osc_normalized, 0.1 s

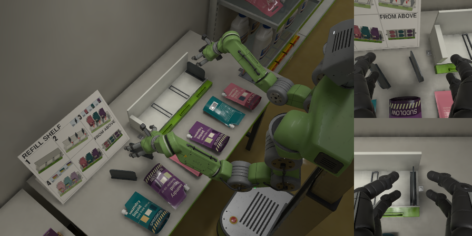R 669 -220 986, 64 -2 -77, 0 -100 3, 46, tips 19 -30 147, 18 31 147, -18 31 147, -18 -30 147. L 586 328 992, 68 -9 -72, -13 -99 0, 124, tips 18 70 147, 18 -70 147, -18 -70 147, -18 70 147. Base. Camera 46 801 2195, 34 -45 -83, -80 -60 0

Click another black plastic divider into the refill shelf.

[0.000, 0.000, 0.000, 0.000, 0.000, 0.000, 0.27, 0.000, 0.000, 0.000, 0.000, 0.000, 0.000, 0.000, 0.000, 0.000, 0.000, 0.000, 0.000, 0.039, -0.040, -0.077, 0.010, 0.032, 0.175, -0.65, 0.000, -0.012, 0.001, 0.000, 0.014, 0.002, 0.000, 0.013, 0.001, 0.000, -0.012, 0.001, 0.000, 0.000, 0.000]
